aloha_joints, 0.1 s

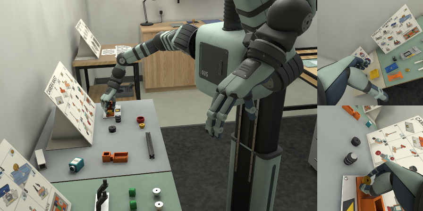R joints 127 107 31 69 43 -28 -141, 292 -596 31, 0 0 -100, 92 39 0, 15, tips 15 21 104, 12 58 105, 5 38 58, -8 35 53. L joints 154 -11 -77 113 -72 -22 -13, 397 396 442, 0 0 -100, -100 0 0, 81, tips 13 10 103, 18 -89 104, 3 -89 105, -11 -90 102. Torso joints 821. Base. Camera 750 774 710, -43 -80 -42, -87 49 -3
[2.693, -0.183, -1.351, 1.977, -1.265, -0.379, -0.229, 1.00, 0.013, 0.010, 0.103, 0.018, -0.089, 0.104, 0.003, -0.089, 0.105, -0.011, -0.090, 0.102, 2.224, 1.873, 0.545, 1.206, 0.743, -0.493, -2.458, 0.18, 0.015, 0.021, 0.104, 0.012, 0.058, 0.105, 0.005, 0.038, 0.058, -0.008, 0.035, 0.053, 0.821, 0.000, 0.000, 0.000]

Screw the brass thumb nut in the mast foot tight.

[2.692, -0.182, -1.351, 1.976, -1.264, -0.379, -0.229, 1.00, 0.013, 0.010, 0.103, 0.018, -0.089, 0.104, 0.003, -0.089, 0.105, -0.011, -0.090, 0.102, 2.223, 1.874, 0.546, 1.207, 0.743, -0.492, -2.458, 0.21, 0.006, 0.020, 0.104, 0.020, 0.058, 0.105, 0.005, 0.038, 0.057, -0.008, 0.035, 0.052, 0.821, 0.000, 0.000, 0.000]
